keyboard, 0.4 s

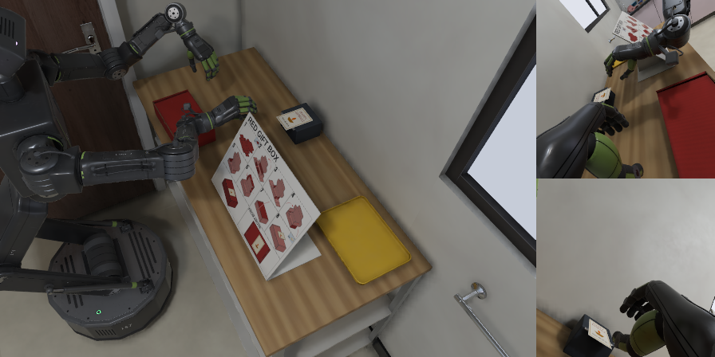R -44 1026 1088, 75 55 36, 49 -83 26, 30, tips 15 24 125, 21 69 125, 4 70 125, -13 70 122, -27 72 109. L -219 1015 1271, 5 100 -5, -77 7 64, 60, tips 15 -9 124, 21 -84 125, 4 -85 125, -13 -85 121, -28 -87 109. Base. Camera 1188, 2 79 61, 100 -3 0

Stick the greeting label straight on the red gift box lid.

R> d46 f14 w13
